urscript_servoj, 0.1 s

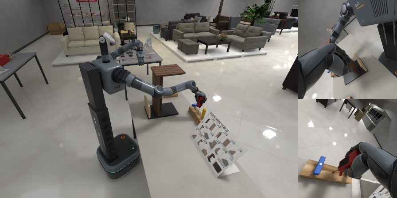R joints 39 54 -34 58 33 -57 56, 691 -560 946, 4 -3 -100, 73 -68 5, 35, tips 8 26 122, 26 74 124, 6 80 124, -15 71 121. L joints 60 55 -28 108 125 -95 -48, 459 83 1199, -6 -10 -99, 47 88 -12, 10, tips 17 -34 123, 25 -60 124, 6 -60 125, -14 -61 120. Torso joints 727. Base. Camera -471 -1195 1799, 53 64 -56, 77 -64 -1
servoj([0.6773, 0.9373, -0.5859, 1.0069, 0.5689, -0.9896, 0.9765]) # right
rq_move(163) # right
set_thumb([0.008, 0.026, 0.122]) # right
set_index([0.026, 0.074, 0.124]) # right
set_middle([0.006, 0.080, 0.124]) # right
set_ring([-0.015, 0.071, 0.121]) # right
servoj([1.0394, 0.9667, -0.4905, 1.8863, 2.1756, -1.6494, -0.8352]) # left
rq_move(228) # left
set_thumb([0.017, -0.034, 0.123]) # left
set_index([0.025, -0.060, 0.124]) # left
set_middle([0.006, -0.060, 0.125]) # left
set_ring([-0.014, -0.061, 0.120]) # left
set_torso([0.727])
set_base([0.000, 0.000, 0.0000])

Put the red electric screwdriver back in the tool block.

servoj([0.6800, 0.9310, -0.5893, 0.9926, 0.5748, -0.9860, 0.9707]) # right
rq_move(202) # right
set_thumb([0.019, 0.069, 0.103]) # right
set_index([0.024, 0.047, 0.116]) # right
set_middle([0.006, 0.059, 0.118]) # right
servoj([1.0422, 0.9636, -0.4930, 1.8825, 2.1739, -1.6501, -0.8350]) # left
rq_move(227) # left
set_index([0.024, -0.060, 0.125]) # left
set_ring([-0.013, -0.061, 0.120]) # left
set_base([0.000, 0.000, -0.0003])
